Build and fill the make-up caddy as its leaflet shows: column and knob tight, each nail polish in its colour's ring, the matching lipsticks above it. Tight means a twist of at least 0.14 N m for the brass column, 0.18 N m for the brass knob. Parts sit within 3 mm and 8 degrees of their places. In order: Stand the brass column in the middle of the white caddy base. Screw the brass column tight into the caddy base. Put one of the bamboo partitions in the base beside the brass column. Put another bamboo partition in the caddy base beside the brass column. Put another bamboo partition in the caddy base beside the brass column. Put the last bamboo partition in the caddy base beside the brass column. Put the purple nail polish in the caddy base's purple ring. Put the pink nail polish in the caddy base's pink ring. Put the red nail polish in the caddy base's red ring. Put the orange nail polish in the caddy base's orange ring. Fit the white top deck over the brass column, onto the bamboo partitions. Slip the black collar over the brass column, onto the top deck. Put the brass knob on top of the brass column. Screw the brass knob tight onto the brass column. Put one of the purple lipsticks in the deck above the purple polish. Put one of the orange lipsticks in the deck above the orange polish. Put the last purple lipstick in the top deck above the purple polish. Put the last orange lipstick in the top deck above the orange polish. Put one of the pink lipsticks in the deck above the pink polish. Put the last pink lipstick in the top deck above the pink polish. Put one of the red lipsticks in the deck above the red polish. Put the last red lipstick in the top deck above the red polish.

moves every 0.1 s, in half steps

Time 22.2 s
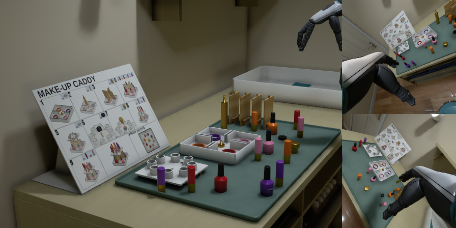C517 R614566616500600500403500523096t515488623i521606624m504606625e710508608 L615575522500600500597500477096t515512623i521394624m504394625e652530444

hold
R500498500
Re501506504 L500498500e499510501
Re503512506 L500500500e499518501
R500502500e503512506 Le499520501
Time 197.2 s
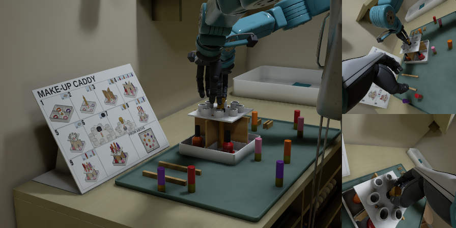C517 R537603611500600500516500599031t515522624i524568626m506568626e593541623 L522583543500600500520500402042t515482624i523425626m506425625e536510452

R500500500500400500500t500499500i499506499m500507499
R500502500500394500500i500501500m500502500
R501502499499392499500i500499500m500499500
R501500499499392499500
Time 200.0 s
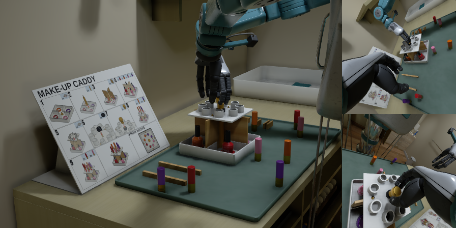C517 R537603610500600500520500402033t515522624i524570626m506571625e596535636 L522582543500600500520500402042t515482624i523425626m506425625e536510452

R500500500501502499500t500504500m500496500
Rt500504500i500494500m500496500
Rt500504500i500494500m500496500
Rt500501500i500494500m500496500
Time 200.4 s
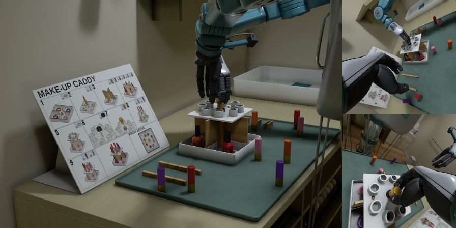C517 R537603610500600500519500402025t515525624i524565626m506566625e596534636 L522582543500600500520500402042t515482624i523425626m506425625e536510452

R500500500500502500500t500499500i499500499m500496500
R500502500500506500500m500496500
R499502501500530500500m500498500
R500502503500558500500t501507499i500494499m500499499e550498574
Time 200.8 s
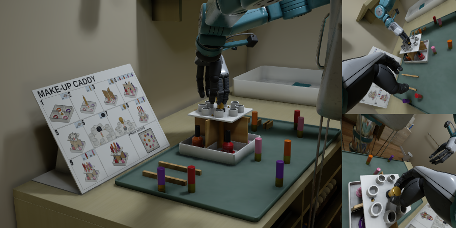C517 R537603610500600501503501400026t515524624i524565625m506564625e598535639 L522583543500600500520500402042t515482624i523425626m506425625e536510452

R501502504501582501500t501513497i499491498m500497498
R500500503501596501500t501517496i499489498m500494497
R501500501499586501500t502515496m499493497e547468560
R501500501497570503500
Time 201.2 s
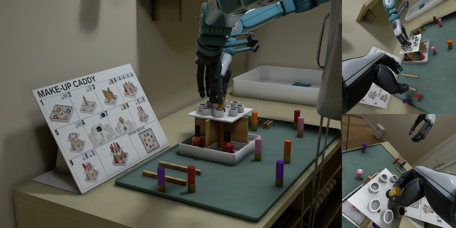C517 R537603611500600501444501417022t513527624i525563626m506564625e610531655 L522582543500600500520500402042t515482624i523425626m506425625e536510452

R501500501499560501500
R501500501499558501500t504515496m500494498
R503500500499554501500e500472508
R503500497499552499500e514510509
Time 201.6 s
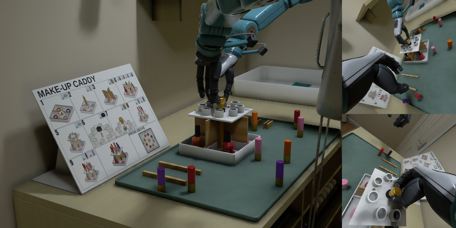C517 R537603611500600501416500446022t514527624i525563626m506563625e611523659 L522583543500600500520500402042t515482624i523425626m506425625e536510452

R501500499499554499500
R501502499500558500500e520548501
R501502499500574500500
R501502499500594500500
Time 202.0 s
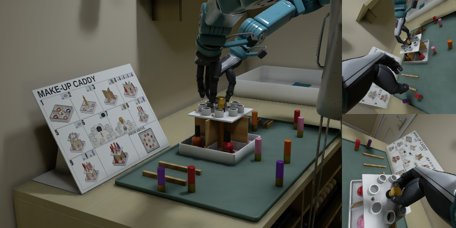C517 R537603611500600500400500493021t514527624i525563626m506563625e615532659 L522582543500600500520500402042t515482624i523425626m506425625e536510452

R500500497500606500500e479554457
R500500497500610500500
R500500497500610500500
R500500497501610499500e449536419
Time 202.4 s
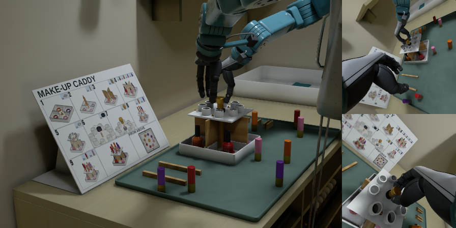C517 R537603611500600499426500567022t514527624i525563626m506563625e609543648 L522583543500600500520500402042t515482624i523425626m506425625e536510452

R500500497501610499500
R500500497501610499500e450520405
R502502496501610499500t506515496e444492407
R500502494500608497500e441464413
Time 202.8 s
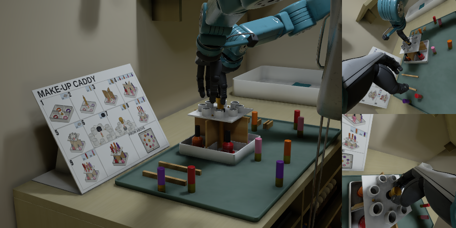C517 R538603611499600500498500600021t513526624i524563626m506563625e598546629 L523582543500600500520500402042t515482624i523425626m506425625e536510452

R499500496499592499500e452462425
R499500496500570500500
R499500496500540500500
hold
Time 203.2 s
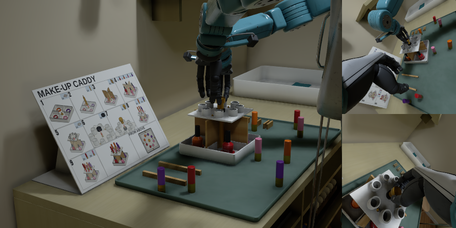C517 R538603611499600501540499592021t514527624i524563626m506563625e592541617 L523582543500600500520500402042t515482624i523425626m506425625e536510452

hold
R499500499499500499500t505512497i498492497m500495498
Rt502505499i499497499m500498499
R497500497t500499500i500501500m500501500
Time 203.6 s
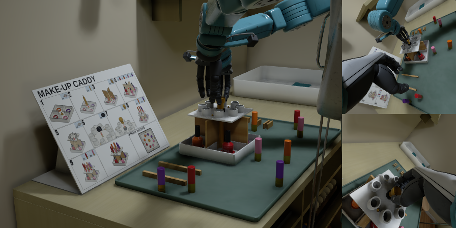C517 R538603611499600501540499592023t513526624i524564626m506564625e592541617 L522582543500600500520500402042t515482624i523425626m506425625e536510452

R497500497499494499500t500499500i500501500m500501500
R499500499499470499500t500498500i500501500m500502500
R499500499499442499500t500497500i500502500m500502500
R501500499499416499500t501495500i500506500m500505500e523492577
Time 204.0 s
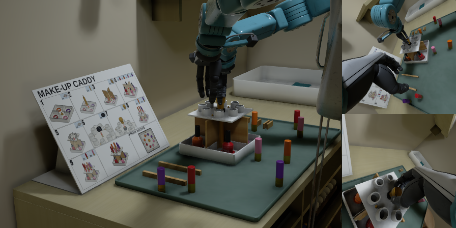C517 R537603611499600501511499599028t513524624i524566626m506567625e594542622 L522583543500600500520500402042t515482624i523425626m506425625e536510452

R501502499499398499500i500508500m500506500
R504502499500392497500t501498501i500506500
R503500500500392497500e536468586
R500500500499392499500t501501500i499500499
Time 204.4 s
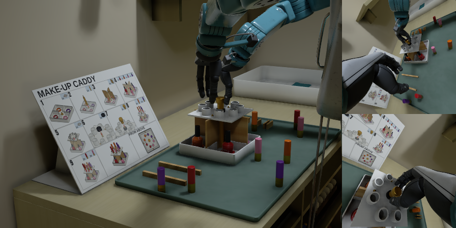C517 R537603611500600501436499576037t514521625i524573626m506573625e600537641 L522583543500600500520500402042t515482624i523425626m506425625e536510452

R500500500499392499500e544462577
R501500499499392499500
R500500500499392499500e538454555
R500500500499392499500
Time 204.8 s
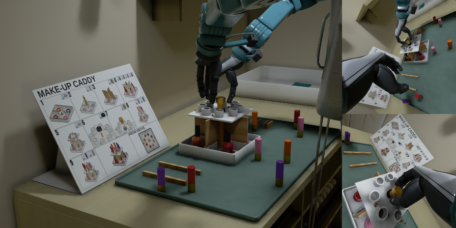C517 R538604610500600501401500516036t515522624i523572625m506573625e609528656 L522582543500600500520500402042t515482624i523425626m506425625e536510452

R500500500499396499500e505434520
R499498501497422500500
R494496503497450500500
R496498501497462500500e477458484
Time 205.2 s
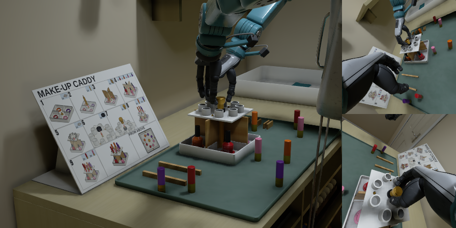C517 R538604610500600501410501457036t515522624i523572625m506573625e608516657 L522583543500600500520500402042t515482624i523425626m506425625e536510452

R496498501500464500500e488480490
R497498503500464500500
R497498500500460500500
R500502500500448500500e528584510
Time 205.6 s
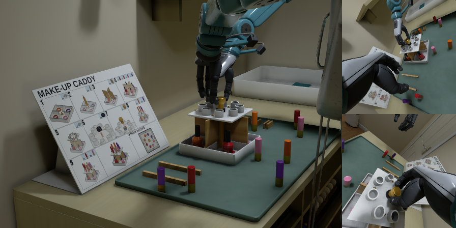C517 R537603611500600501428501431036t515522624i523572625m506573625e608518657 L522582543500600500520500402042t515482624i523425626m506425625e536510452

R500502500500438500500e519592494
R501502501500434500500e502576476
R500500500500420500500
R500502500501404499500
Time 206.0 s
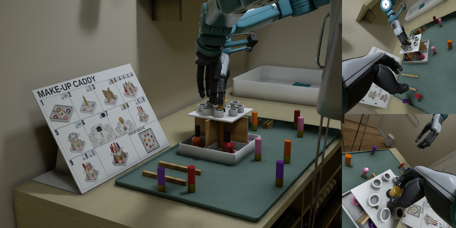C517 R537603611500600500475500403036t515522624i523572625m506573625e607534652 L522582543500600500520500402042t515482624i523425626m506425625e536510452

R500500497500410500500
R500498497500428500500
R500498500503456500500
hold
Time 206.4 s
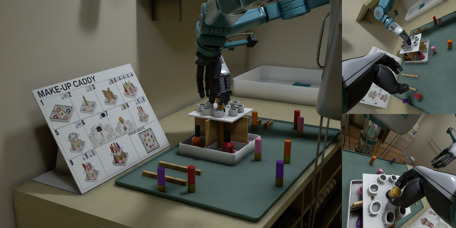C517 R537603610500600499519499402036t515522624i523572625m506573625e596535636 L522583543500600500520500402042t515482624i523425626m506425625e536510452

hold
hold
Rt500501500m500498500
Rt500504500i500497500m500495500
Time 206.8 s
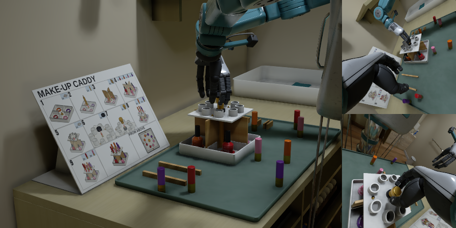C517 R537603610500600500519500402035t515522624i523572625m506572625e596535635 L522583543500600500520500402042t515482624i523425626m506425625e536510452

hold
R500500500500502500500t500504500i500497500m500495500
Rt500504500i500497500m500495500
Rt500499500i500497500m500495500
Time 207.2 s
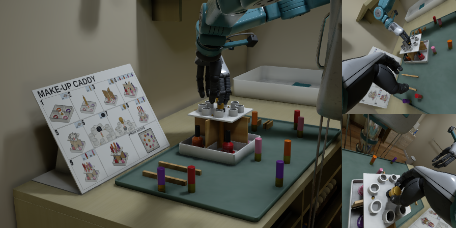C517 R537603611500600501518501402026t515526624i523568625m506566625e596535636 L522583543500600500520500402042t515482624i523425626m506425625e536510452

Rt500498500i500497500m500495500
R500500500500506500500i500497501m501500500
R500502503500530500500i500497500
R500502503500558500500i500496500e551500573
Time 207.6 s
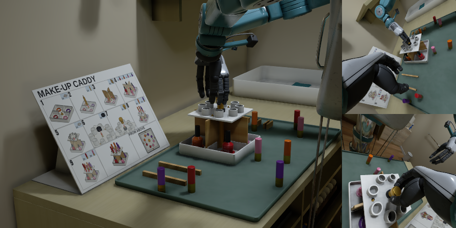C517 R537603610500600501503501400027t515524624i523565626m507565626e598535639 L522583543500600500520500402042t515482624i523425626m506425625e536510452

R501500501500582500500t500501500i500499500m500499500
R500500503499596501500t501507499i500497499m499495498
R499500501500586503500t501513497i499494498m499492497e549470561
R500500500499570501500t501516496i499492497m499491496
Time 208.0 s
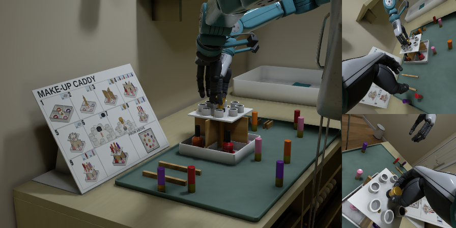C517 R537603611500600502444502417023t515526624i524564625m506564625e610532655 L522582543500600500520500402042t515482624i523425626m506425625e536510452

R500500503499560501500m500492497
R501498501499558501500i499492498
R503498500499556501500e501472510
R501500499497554500500
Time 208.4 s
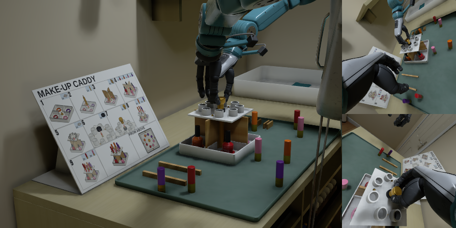C517 R537603611500600501415500447022t514527624i524564625m507564625e612524659 L522583543500600500520500402042t515482624i523425626m506425625e536510452

R501500499499554499500t503514497m499491497
R501500499500560500500
R501500499500580500500
R500500500500600500500
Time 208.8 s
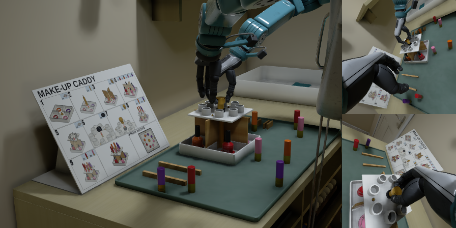C517 R537603611501600500400501496022t514527624i524564625m506564626e614531659 L522583543500600500520500402042t515482624i523425626m506425625e536510452

R500500500501610501500
R500500500501612501500e463548439
R499500499500610500500
R500500497500610500500
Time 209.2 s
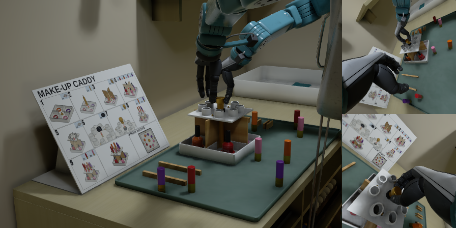C517 R537603611500600499422500563022t514526624i524563625m506563625e608542647 L522582543500600500520500402042t515482624i523425626m506425625e536510452

R501500499501610499500e451530409
R500500497501610499500e448514406
R502500496501610499500e445490409
R502500496501606499500e449474413
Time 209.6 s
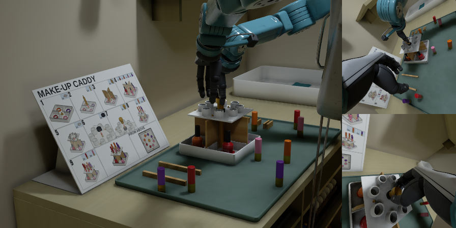C517 R537603611499600500502500600022t514526624i524563625m506563626e598545629 L522582543500600500520500402042t515482624i523425626m506425625e536510452

R502500496500588497500e456468426
R502500496499564499500
R500500497500534500500
hold
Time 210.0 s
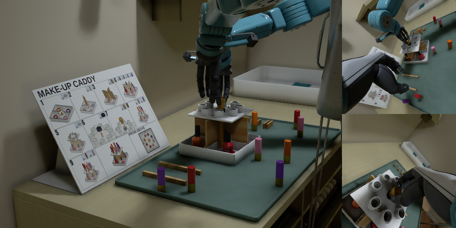C517 R537603611499600501540500592022t514526624i524563625m506564626e592541617 L522582543500600500520500402042t515482624i523425626m506425625e536510452

R500500497499502499500
hold
Rt503511498i499495499m500494498
Rt501503499i500499499m500498499
Rt500499500i500501500m500501500
Rt500498500i500501500m500501500
R500500497499492499500t500498500i500502500m500502500
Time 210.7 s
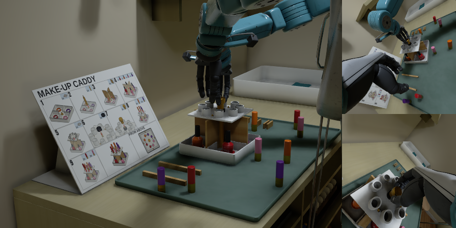C517 R537603611499600501539500592026t513525624i524565625m506566626e592541617 L522582543500600500520500402042t515482624i523425626m506425625e536510452

R500500497500466497500t500497500i500502500m500502500e507496529
R501500499500438497500t501495500i500507500m500507499
R501500499499414499500t501497500m500507499
R501502501499400499500m501505499e529482587
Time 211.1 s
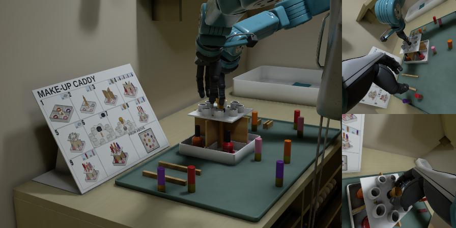C517 R537603611499600500489500599036t514521624i524572626m506573625e595541627 L522583543500600500520500402042t515482624i523425626m506425625e536510452

R501500501500394500500t501500500m501501500
R501500499499392499500
R501500499499392499500e541464582
R500500500499392499500
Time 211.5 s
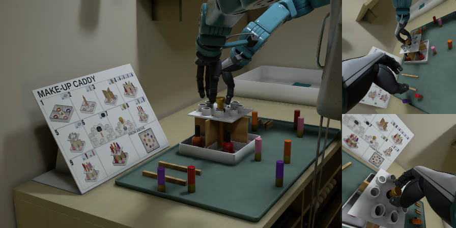C517 R537603611500600501427499568037t515521624i524572626m507573625e602534646 L522583543500600500520500402042t515482624i523425626m506425625e536510452

R500500500499392499500e546460567
R500500500499392499500e539454554
R500500500499392499500e525446539
R500500500497400500500e504436519
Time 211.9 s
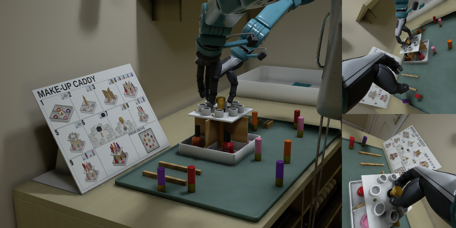C517 R538604610501600501401501484037t515521624i524572626m507573625e610524657 L522583543500600500520500402042t515482624i523425626m506425625e536510452

R496498501496430501500
R494496503499460501500
R497498500500472500500
R499498499499474499500
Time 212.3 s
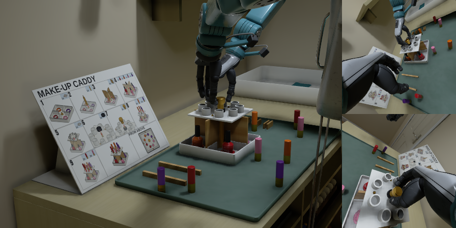C517 R538604610500600501411500455037t515521624i524572626m507573625e607514656 L522583543500600500520500402042t515482624i523425626m506425625e536510452

R499500501499476499500
R497500503501476501500
R496498501501476501500
R499500499500472500500
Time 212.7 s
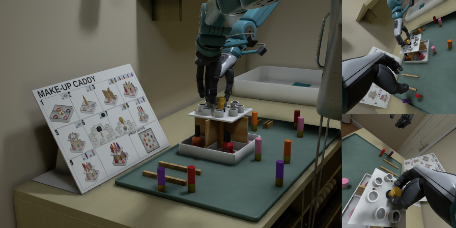C517 R537603610500600501422500438037t515521624i524572626m507573625e605511654 L522583543500600500520500402042t515482624i523425626m506425625e536510452

R503502500499458499500
R501500501500442500500e528596507
R500500503500434500500e510588485
R500502503501422499500
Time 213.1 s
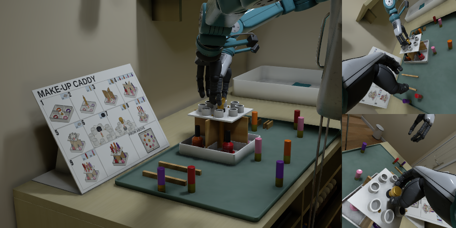C517 R537603611500600501449501414037t515521624i524572626m507573625e609530655 L522582543500600500520500402042t515482624i523425626m506425625e536510452

R500502500500404500500
R500500497500406500500
R500498497500424500500
R499498499501450501500
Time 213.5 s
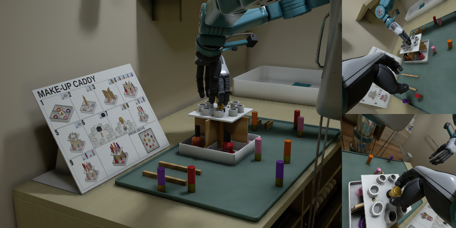C517 R537603610500600499514499401037t515521624i524572626m507573625e598534639 L522583543500600500520500402042t515482624i523425626m506425625e536510452

R500500500503478500500
hold
R499500501
hold
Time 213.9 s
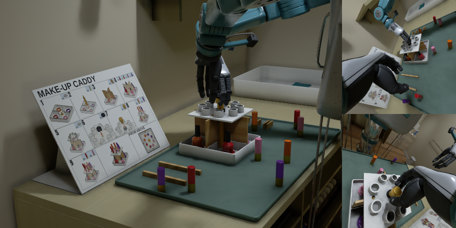C517 R537603611500600500519500402037t515521624i524572626m507573625e596534635 L522582543500600500520500402042t515482624i523425626m506425625e536510452

Ri500499500
Rt500505500i500494500m500495500
hold
Ri500494500m500495500
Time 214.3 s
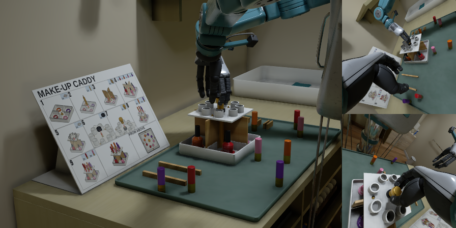C517 R537603611500600500519500402028t515525624i524567626m507568625e596534635 L522582543500600500520500402042t515482624i523425626m506425625e536510452

R500500500500502500500t500504500i500494500m500495500
Rt500501500i500494500m500495500
Rt500499500i499499500m500495500
R500500500t500502499i499497499m500499499
R500500500500502500500t501509498i499495498m500498498
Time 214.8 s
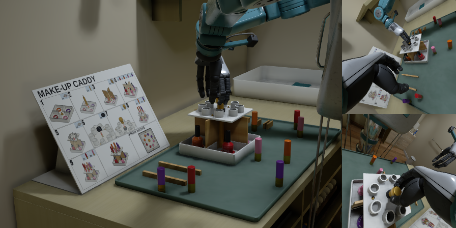C517 R537603610500600500519500402025t515524624i524565626m507564626e596534635 L522582543500600500520500402042t515482624i523425626m506425625e536510452

R499500501500520500500t501515497i499492498m499496498
R499500501500548500500t501512497i499493498e540496564
R500500503500574500500
R501500501501592501500t501512497i498492498m500495498
